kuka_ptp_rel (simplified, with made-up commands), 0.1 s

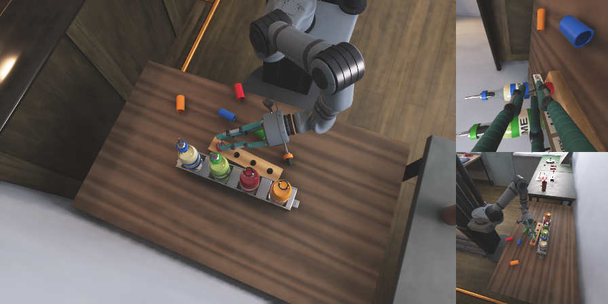R joints 8 -60 53 132 -95 89 27, 520 -64 83, 48 -85 -23, -66 -18 -73, 28. Torso joints 622. Camera 784 140 984, -25 -19 -95, -38 92 -8

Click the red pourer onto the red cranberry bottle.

PTP_REL {A1 0.53, A2 0.15, A3 0.26, A4 -0.04, A5 -0.73, A6 0.00, A7 0.23}
